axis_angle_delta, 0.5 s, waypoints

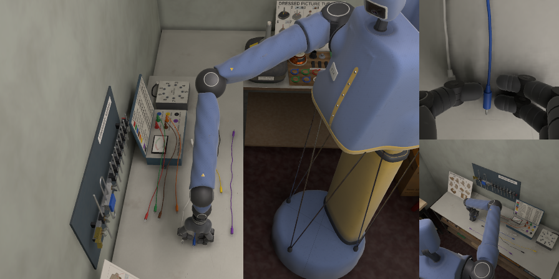R 785 206 805, 14 -4 -99, -95 29 -15, 15, tips 0 -20 159, 15 18 160, -15 18 160. Base. Camera 898 1048 2503, -14 -62 -77, -97 24 -2

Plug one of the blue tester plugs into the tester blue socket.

position: 0.0 0.0 0.0; rotation: 0.10 -0.99 0.11 0.1; gripper: 0.2; thumb: 0.0 0.7 -0.1; index: 0.0 -0.9 0.0; middle: 0.0 -0.9 0.0
base: 0.0 0.0 0.0
